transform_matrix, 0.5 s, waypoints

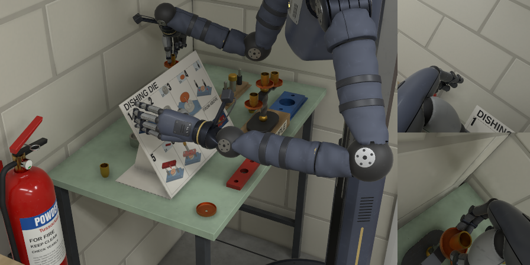R 441 -490 173, 0 0 -100, -25 -97 0, 33, tips 15 23 124, 24 71 125, 6 71 125, -10 40 66, -21 39 59. L 477 133 303, 36 -91 -18, -90 -29 -32, 96, tips 15 12 123, 21 -106 124, 4 -106 125, -13 -107 122, -28 -104 102. Base. Camera 447 1398 989, -4 -86 -51, -100 6 -2
right matrix: 0.967 -0.254 0.001 0.441 -0.254 -0.967 -0.001 -0.490 0.001 0.001 -1.000 0.173; gripper: 0.033; thumb: 0.015 0.023 0.124; index: 0.024 0.071 0.125; middle: 0.006 0.071 0.125; ring: -0.010 0.040 0.066; little: -0.021 0.039 0.059
left matrix: -0.235 -0.902 0.363 0.477 -0.280 -0.294 -0.914 0.133 0.931 -0.316 -0.184 0.303; gripper: 0.096; thumb: 0.015 0.012 0.123; index: 0.021 -0.106 0.124; middle: 0.004 -0.106 0.125; ring: -0.013 -0.107 0.122; little: -0.028 -0.104 0.102
base: 0.000 0.000 0.000

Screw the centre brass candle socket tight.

right matrix: 0.879 0.477 -0.003 0.440 0.477 -0.879 -0.004 -0.490 -0.004 0.002 -1.000 0.174; gripper: 0.029; thumb: 0.015 0.026 0.124; index: 0.024 0.068 0.125; middle: 0.006 0.068 0.125; little: -0.021 0.038 0.060
left matrix: -0.235 -0.902 0.363 0.476 -0.281 -0.294 -0.914 0.133 0.931 -0.317 -0.184 0.303
